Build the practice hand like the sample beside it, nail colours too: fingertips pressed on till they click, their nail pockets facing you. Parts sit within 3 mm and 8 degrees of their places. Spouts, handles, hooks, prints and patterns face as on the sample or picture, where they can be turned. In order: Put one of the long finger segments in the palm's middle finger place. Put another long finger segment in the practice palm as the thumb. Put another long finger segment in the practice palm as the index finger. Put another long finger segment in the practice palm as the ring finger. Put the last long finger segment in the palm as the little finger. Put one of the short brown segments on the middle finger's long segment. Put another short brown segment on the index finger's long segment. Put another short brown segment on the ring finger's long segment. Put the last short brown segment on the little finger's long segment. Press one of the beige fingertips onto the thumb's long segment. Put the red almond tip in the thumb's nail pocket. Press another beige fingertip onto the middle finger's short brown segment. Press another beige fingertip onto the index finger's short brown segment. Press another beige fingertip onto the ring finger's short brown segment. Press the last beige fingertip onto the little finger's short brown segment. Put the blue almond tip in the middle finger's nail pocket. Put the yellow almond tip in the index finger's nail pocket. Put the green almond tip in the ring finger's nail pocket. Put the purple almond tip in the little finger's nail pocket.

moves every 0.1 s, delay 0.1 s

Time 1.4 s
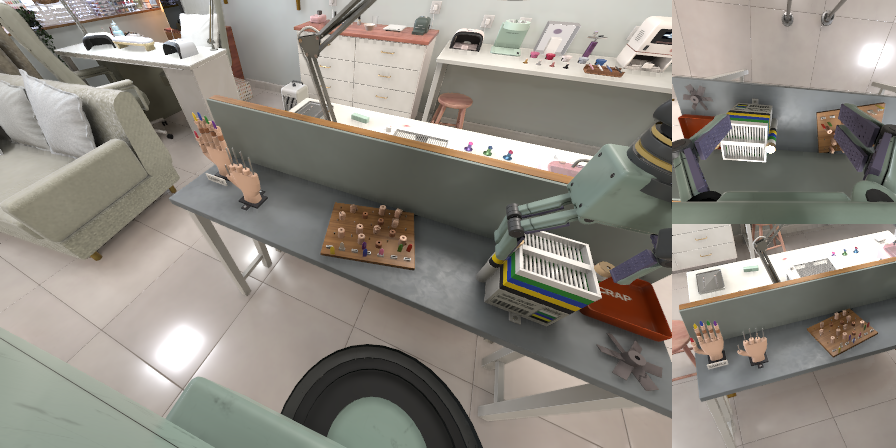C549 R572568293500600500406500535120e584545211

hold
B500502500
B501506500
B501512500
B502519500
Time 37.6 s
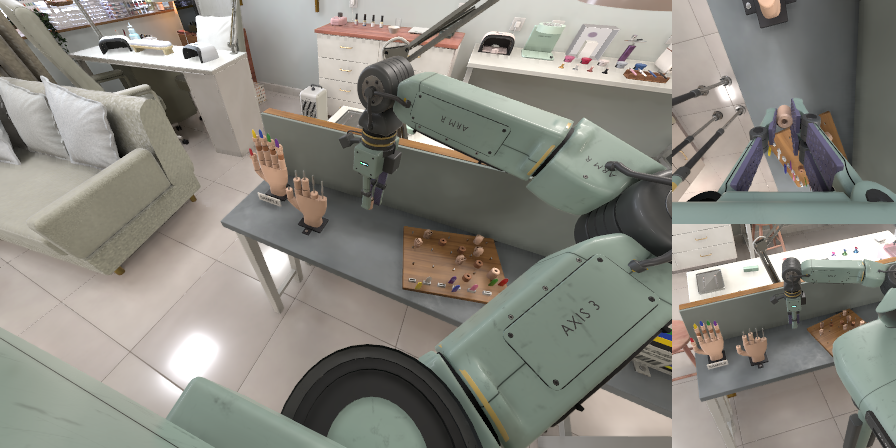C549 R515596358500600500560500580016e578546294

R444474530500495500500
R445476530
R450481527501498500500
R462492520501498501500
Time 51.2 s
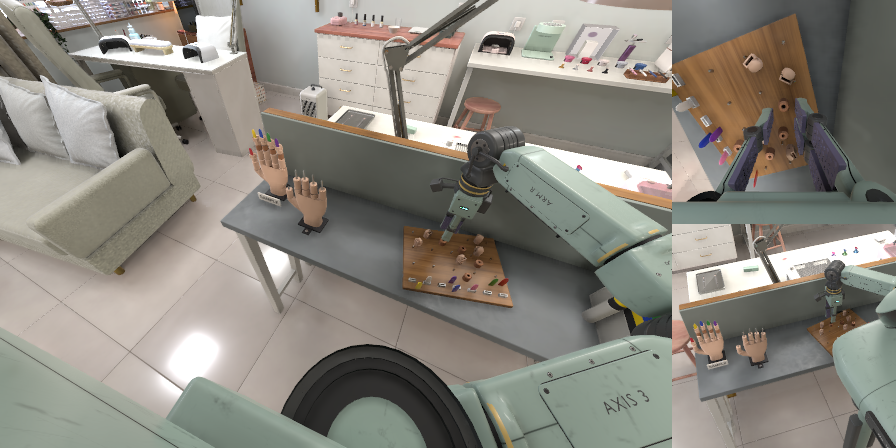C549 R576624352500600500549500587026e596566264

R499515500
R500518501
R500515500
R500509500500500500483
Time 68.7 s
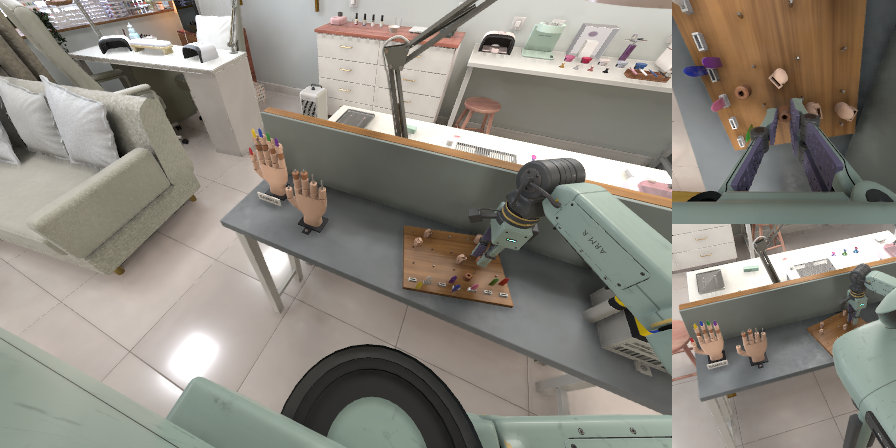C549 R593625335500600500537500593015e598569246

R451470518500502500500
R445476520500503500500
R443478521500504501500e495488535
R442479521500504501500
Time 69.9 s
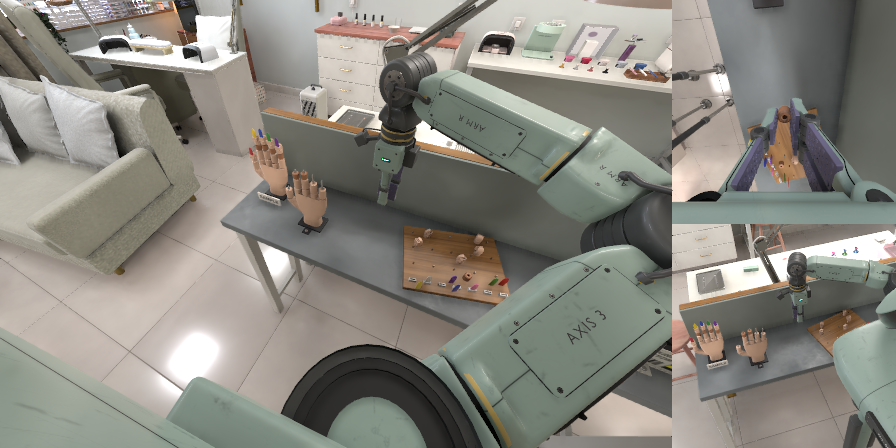C549 R527597359500600499550501586015e582549289

R443479520500504500500
R443480521500503501500
R445483520501502501500
R451487518501502500500
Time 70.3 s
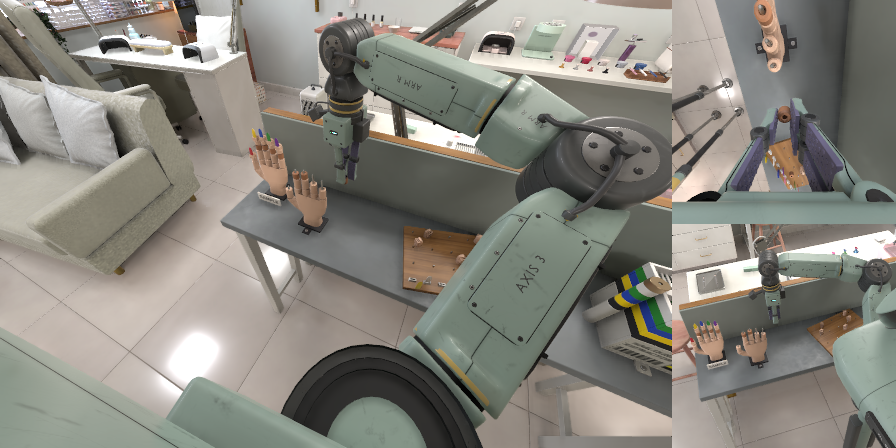C549 R503588367500600499555501584015e566542305

R462496513
R477505508
R491507504
hold
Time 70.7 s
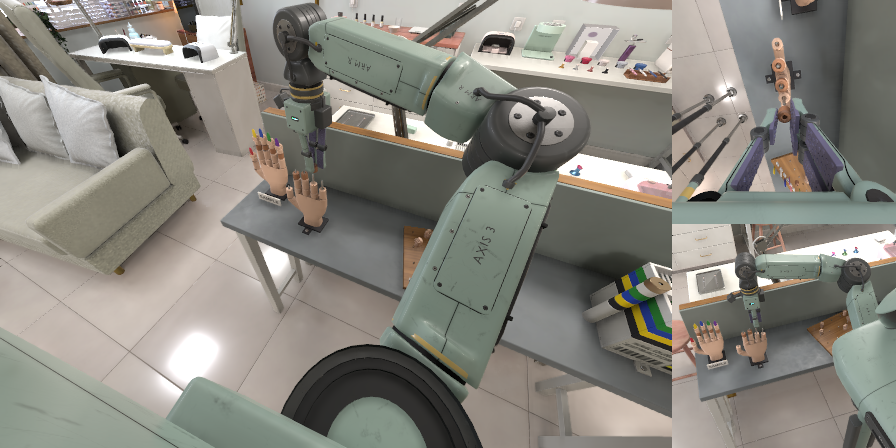C549 R487586373501600500556500583015e554540315

hold
hold
R500502500
R500505500
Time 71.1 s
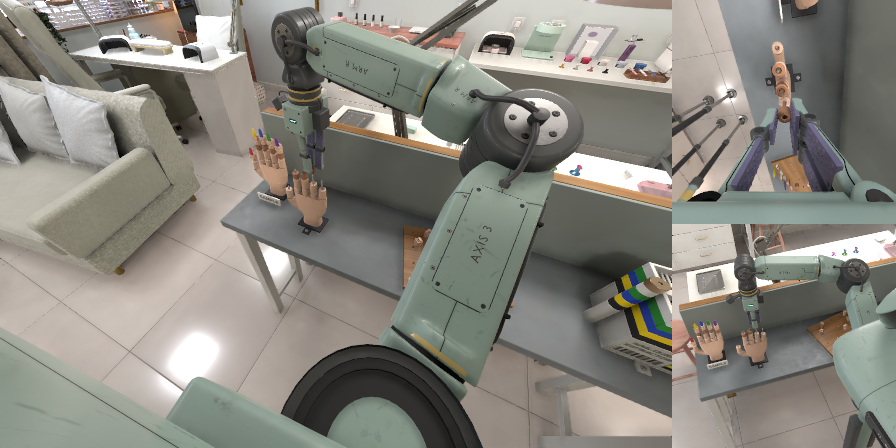C549 R486587373500600500556500583015e554540315

R500508500
R500510500
R500514500
R500516500
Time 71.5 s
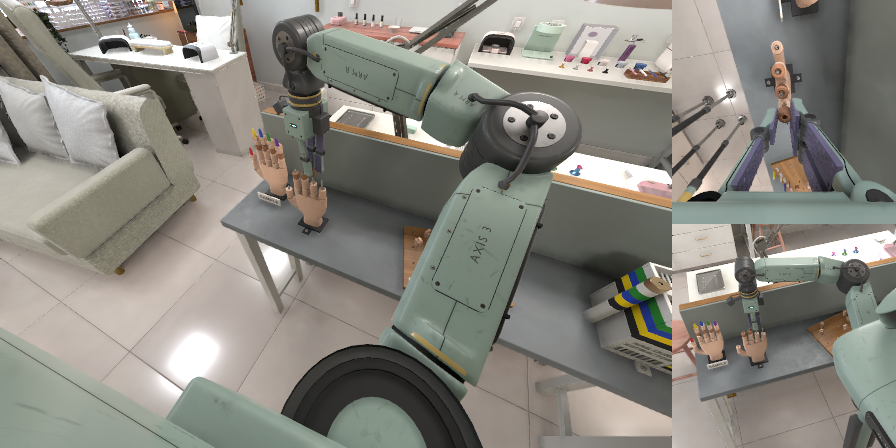C549 R486589373500600500556500583015e554541315

R500513500
R500507500
R500504500
R500502500500500500510
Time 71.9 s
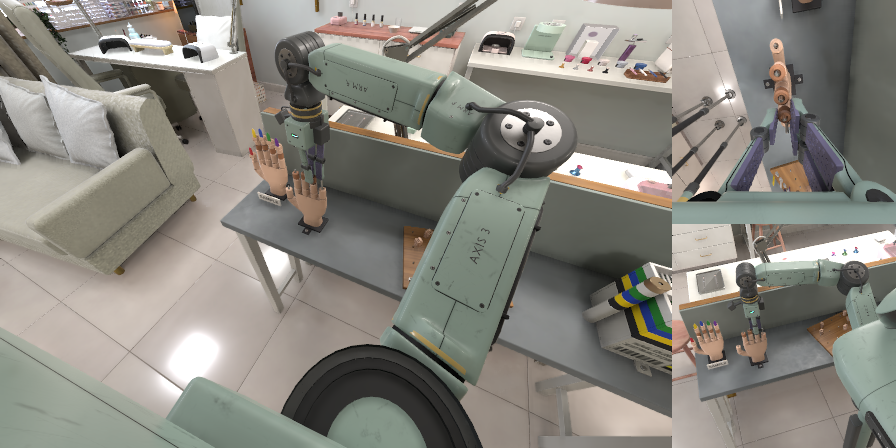C549 R486594373500600500556500583015e555544316

hold
hold
hold
hold
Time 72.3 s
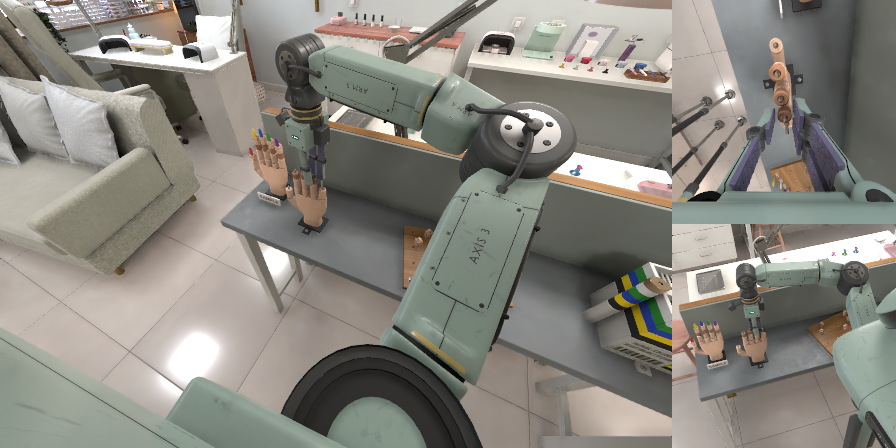C549 R486595373500600500556500583025e555544316

hold
R501488499
R506478497
R523482489
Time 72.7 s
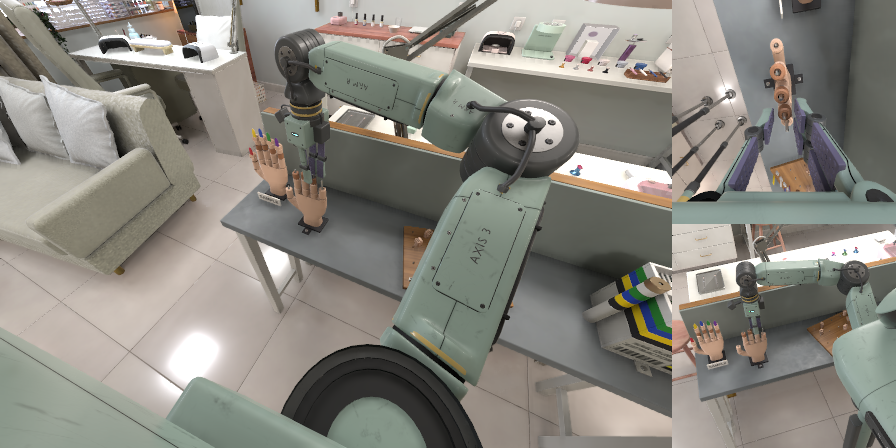C549 R487591373500600500556500583025e555542315

R540495480
R554509474500501501500
R557517471
R557521471499501500500
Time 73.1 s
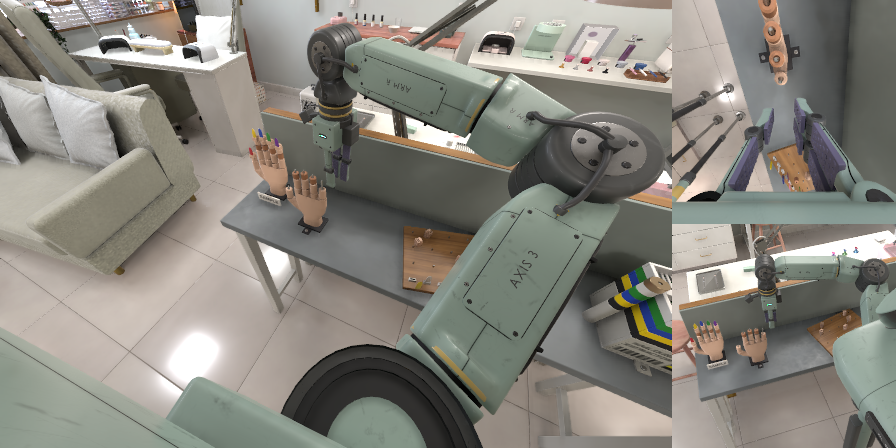C549 R504591365500600501557500582025e567542305

R559522470499501499500
R558521471
R558521471499501500500
R558521471499502500500
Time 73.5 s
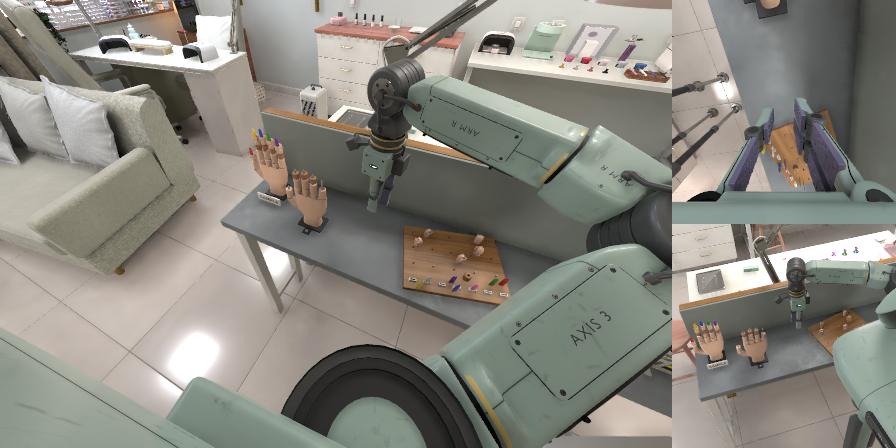C549 R528600352500600501558500582025e584548286

R558521471
R558521471
R558522471500501499500
R557522471
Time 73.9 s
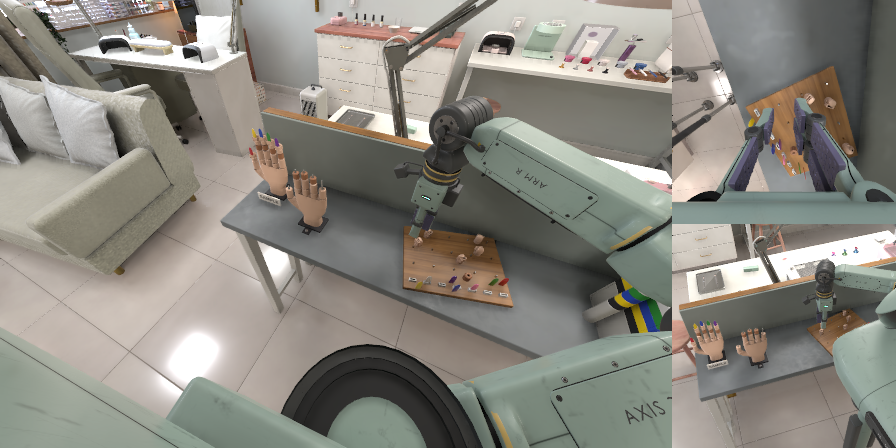C549 R552609340499600500559500581025e594556263

R558522471499501500500
R554521474499501500500
R550522476
R535521482
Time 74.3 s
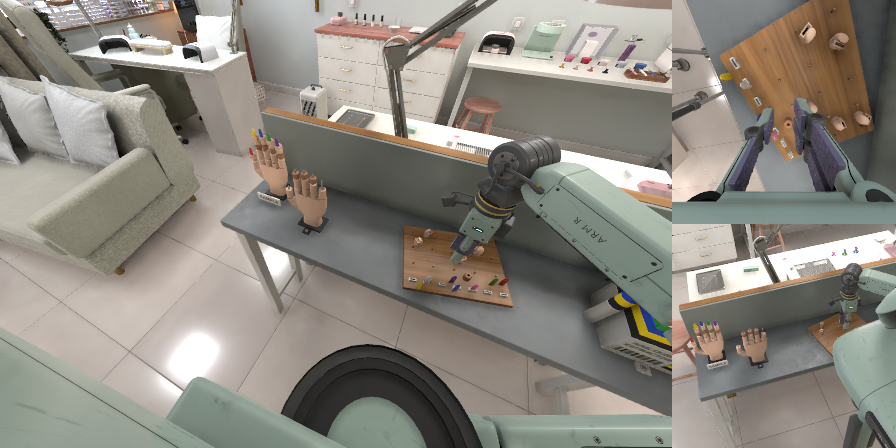C549 R578619328499600500560500580025e597565239

R520517489
R509510496
hold
hold
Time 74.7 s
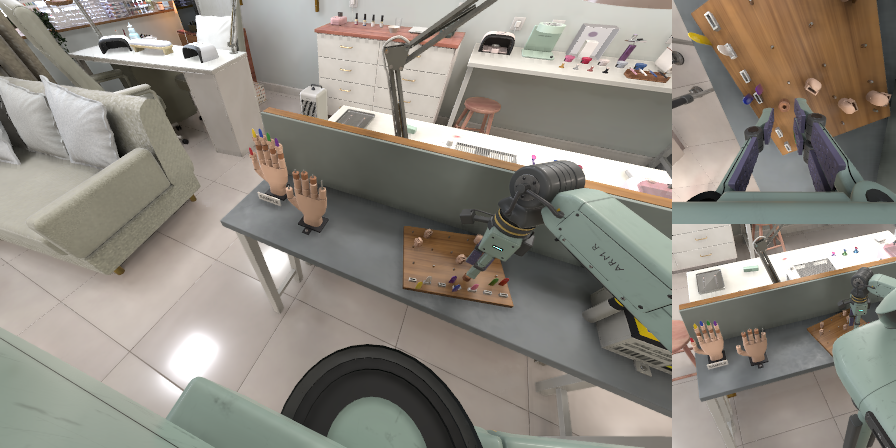C549 R583624325499600500560501580025e597568236

hold
hold
R500505500
R500510500
R500516500
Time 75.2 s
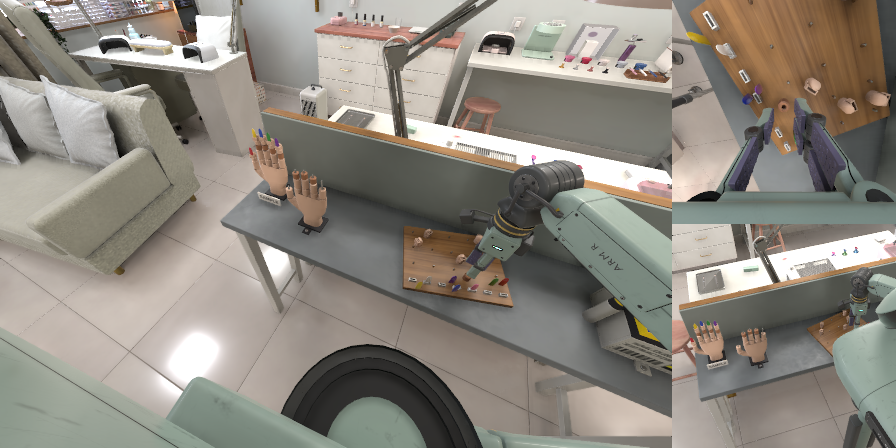C549 R583625325500600500560500580025e597568236

R499518500
R500514500
R500508500500500500484
R500505500e501506499
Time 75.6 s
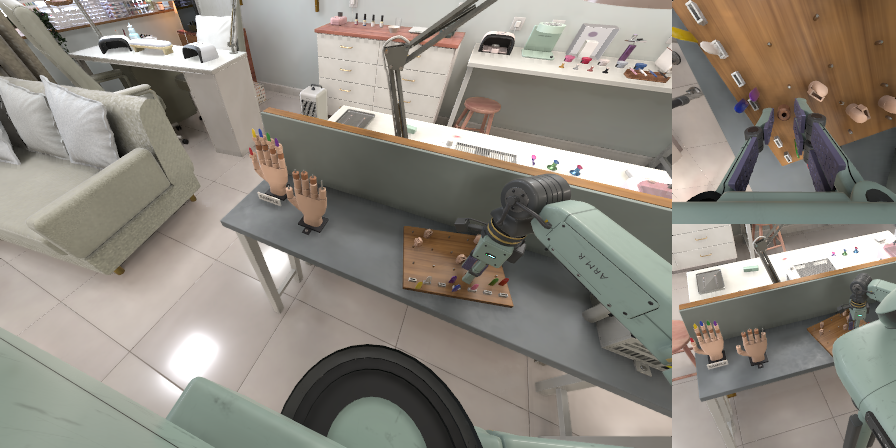C549 R583631325500600500560500580025e597572236

hold
hold
hold
R499487500
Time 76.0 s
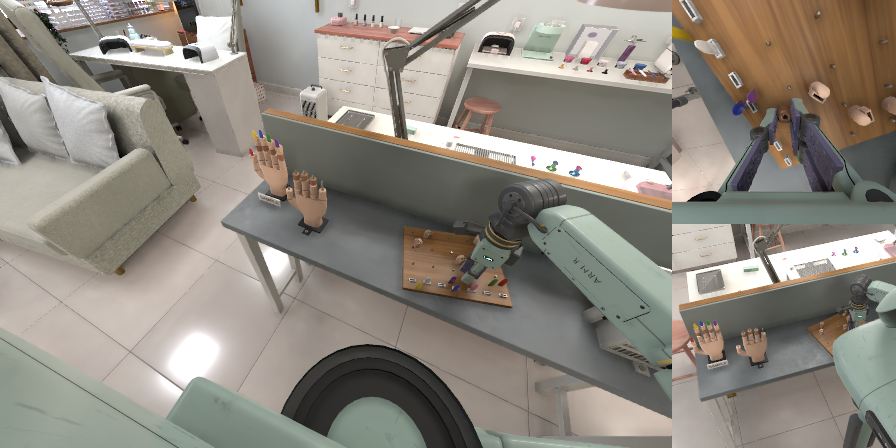C549 R583633325500600500560500580015e597573236

R496473502
R482464510
R466465518500500500500
R452468524
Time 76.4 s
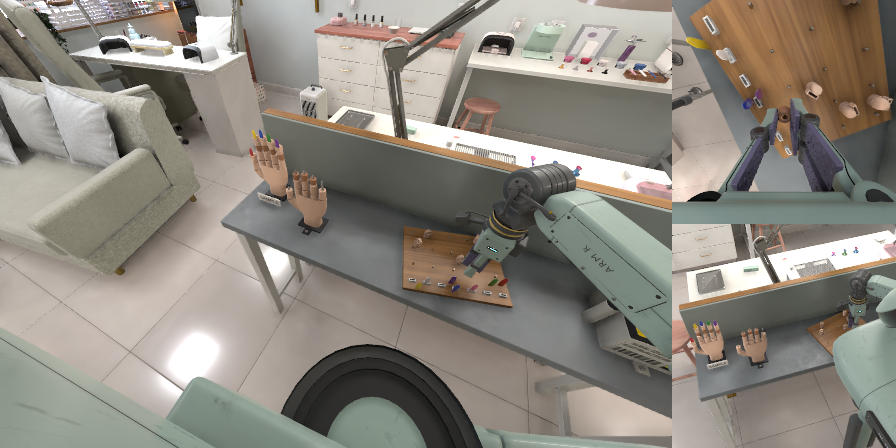C549 R581624326500600500561500579015e597569238

R448474526500499500500
R446477527
R445478528500499501500
R445478528
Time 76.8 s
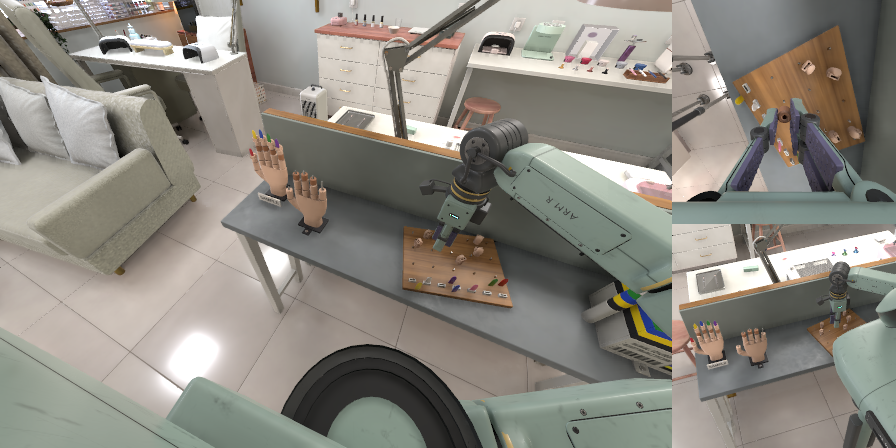C549 R557611338501600500560500580015e595558260

R447478527501499500500
R446478527501498500500
R445478528
R445478528500499501500
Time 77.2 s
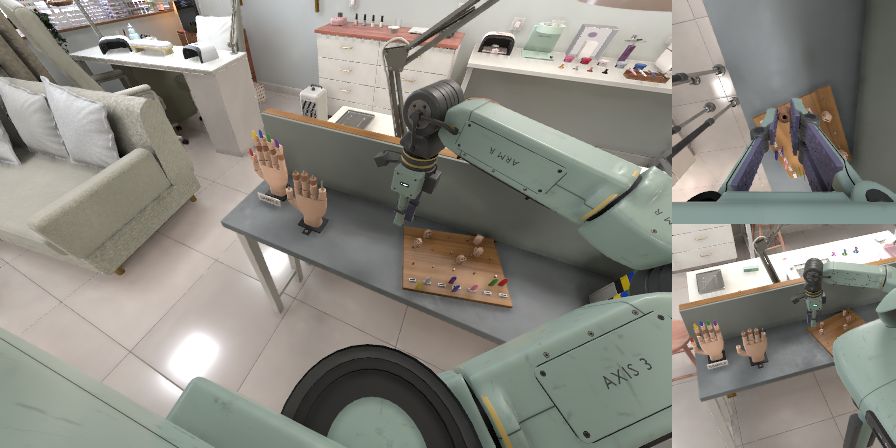C549 R534602350501600500558500581015e586550281

R446479527
R446478527500499501500
R446479527501499500500
R448482526501499500500
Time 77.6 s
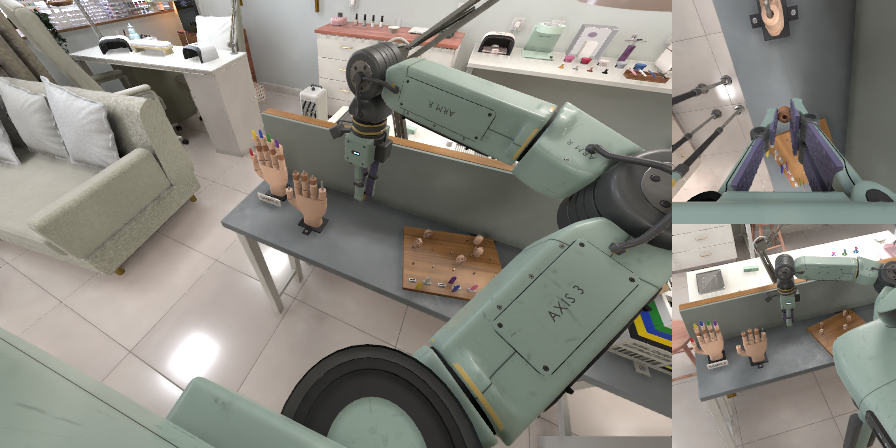C549 R514593360500600499557501582015e576545296

R452486524
R466496518
R480505511
R492507505
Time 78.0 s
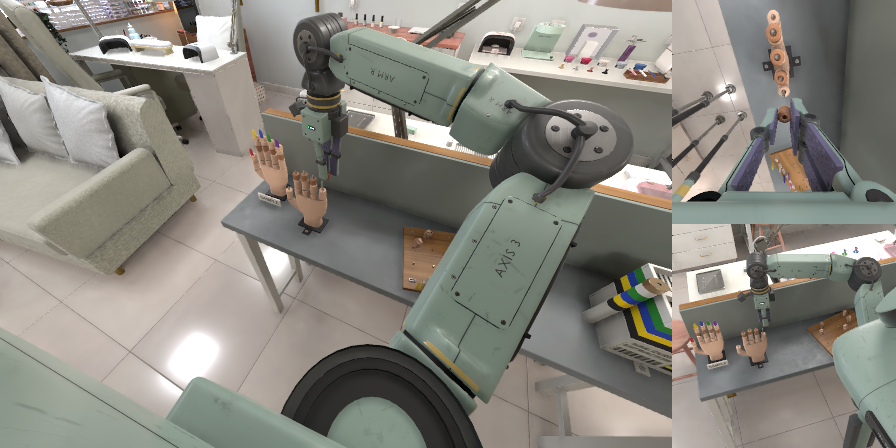C549 R494588369501600499557500582015e561541310

hold
R500500500
R500500500
hold
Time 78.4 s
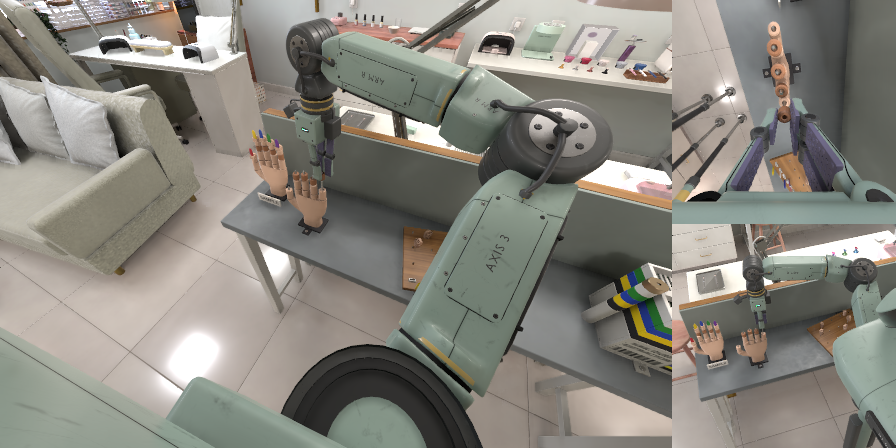C549 R492589371500600500557500582015e559541312

R500503500
R500505500
R500508500
R500510500
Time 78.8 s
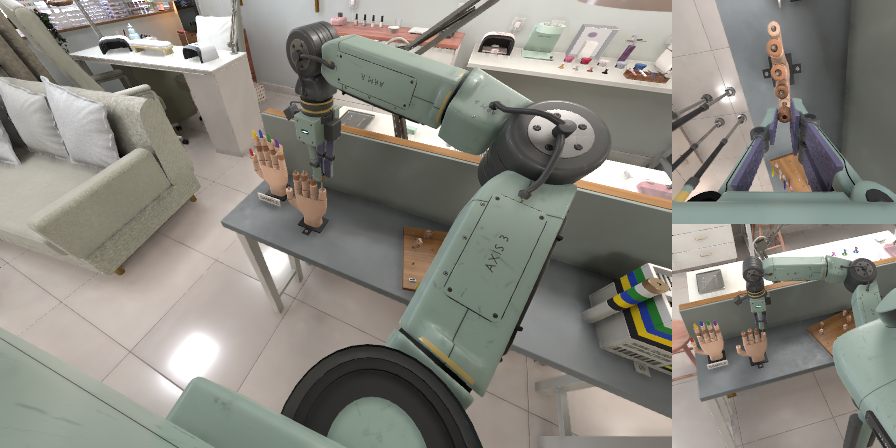C549 R492591371500600500557500582015e559542312

R501514500
R501515500
R500512500
R500508500
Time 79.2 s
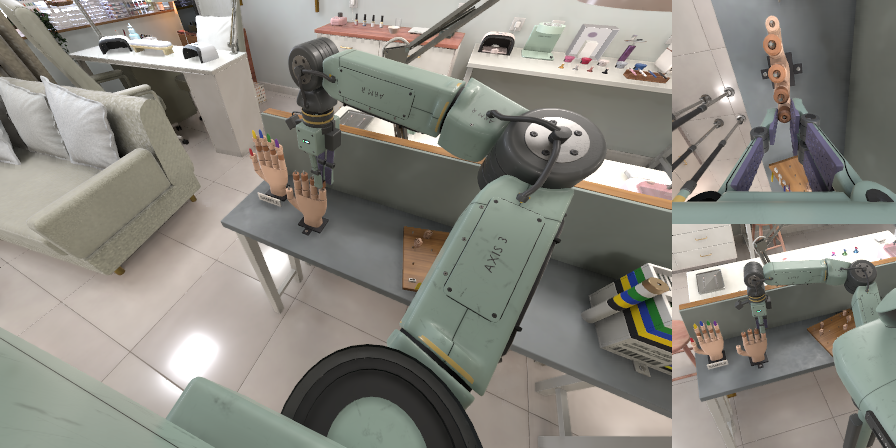C549 R492597371500600500557500582015e561545312

R500504500
R500502500500500500510
hold
hold
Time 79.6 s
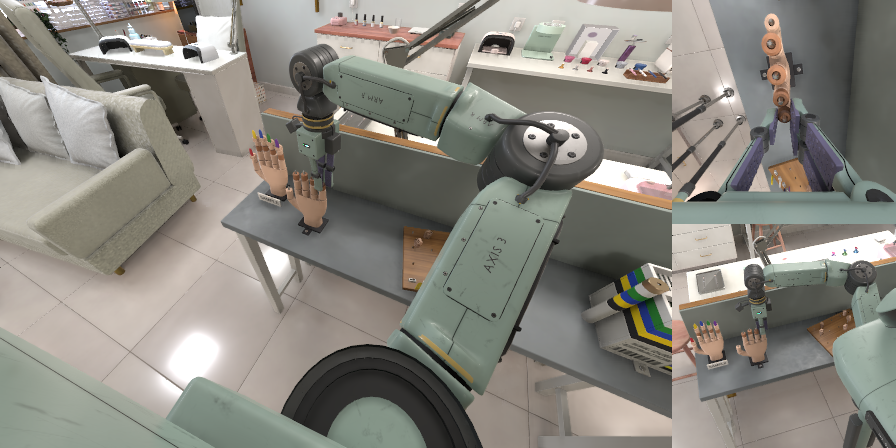C549 R492598371500600500557500582019e561545312

hold
hold
hold
R500487500
R502475499
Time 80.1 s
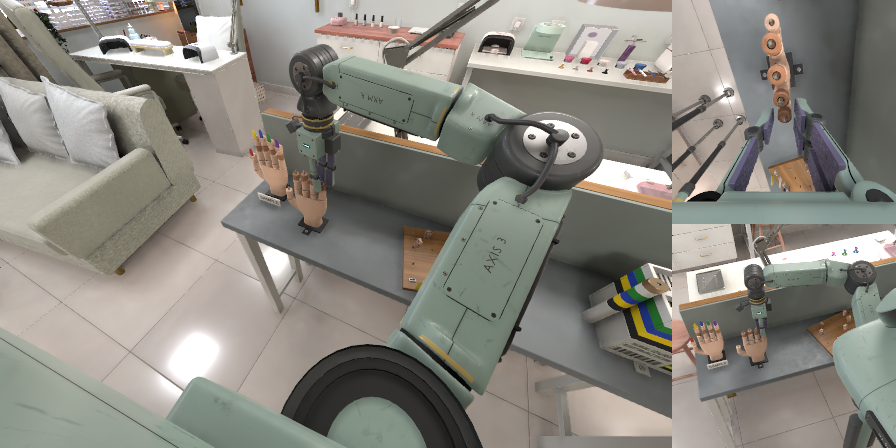C549 R492598371500600500557500582025e561545312

R514474496500501500500
R529483493500504500500
R544499489500515500500
R554511487500527500500
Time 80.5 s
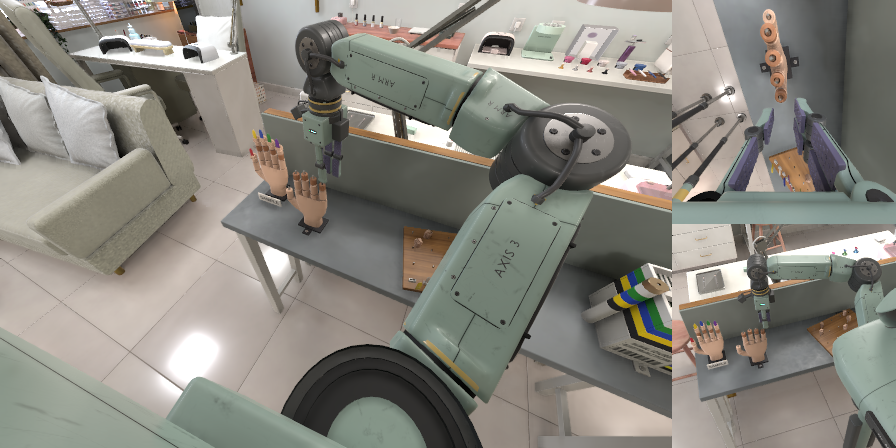C549 R498589369500600500559500581025e564541308

R558518486500537500500e536515466
R560520485499543500500e535520465
R558520485499547500500
R559519485500551500500
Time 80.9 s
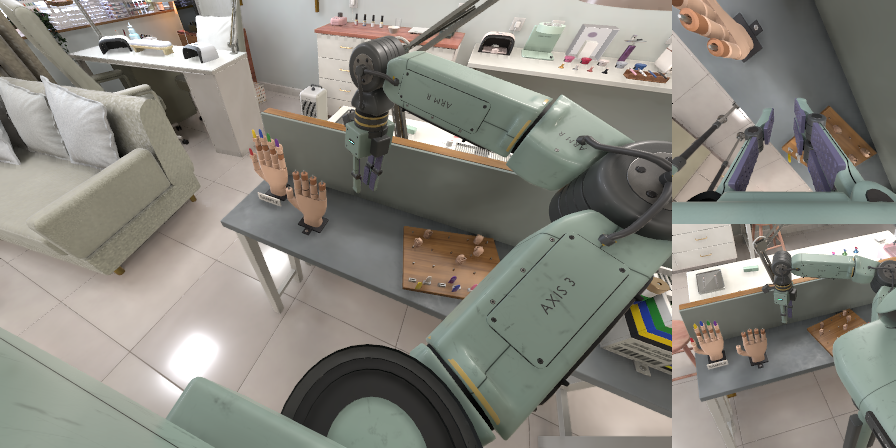C549 R521595363500600500589500545025e578545294

R558519485500553500500
R558520485500553500500e519508463
R558520485499553500500e518516467
R558520485500553500500e515513467
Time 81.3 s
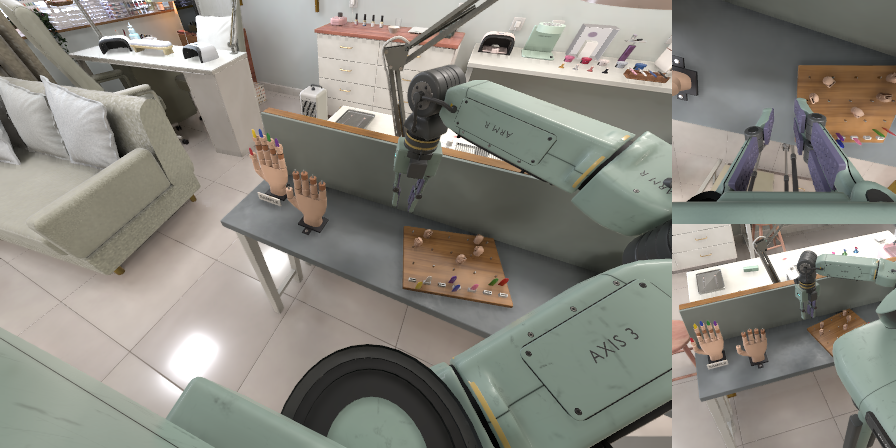C549 R545603357500600500596500472025e587547277

R558519485500552499500
R557519486500549499500
R559520485499547500500
R557520486500542500500
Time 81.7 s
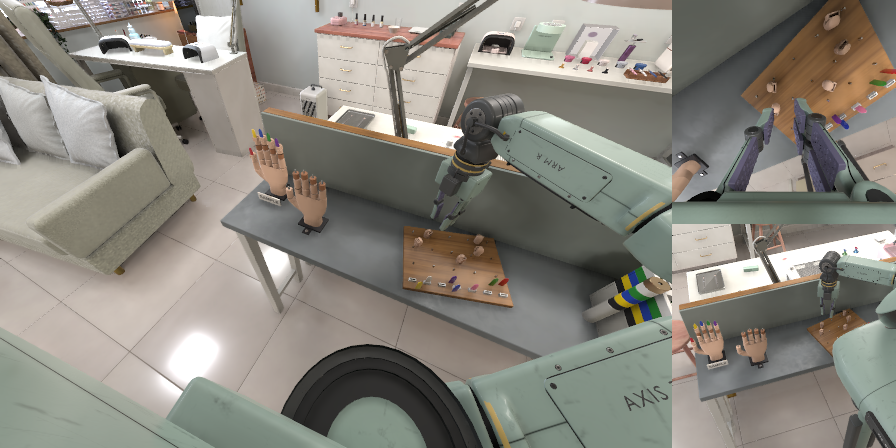C549 R570611351500600500551500414025e592550263

R554520486500535499500
R547520488500527499500
R534519492500515499500
R521516495
